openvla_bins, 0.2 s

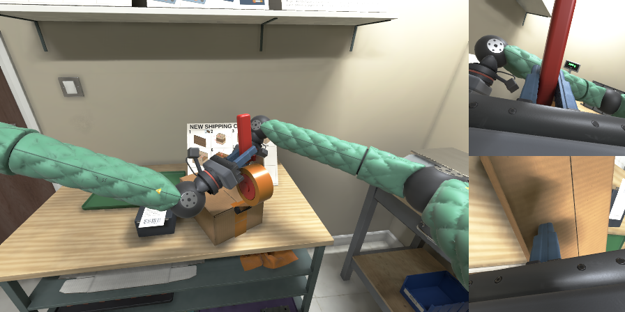R 9 85 803, -41 90 13, -71 -23 -66, 0. L 39 -17 589, 73 -58 35, 56 23 -79, 22. Base. Camera 571, 0 -90 -44

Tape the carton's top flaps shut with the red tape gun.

127 132 130 128 128 128 0 122 124 134 127 128 127 0 128 128 128
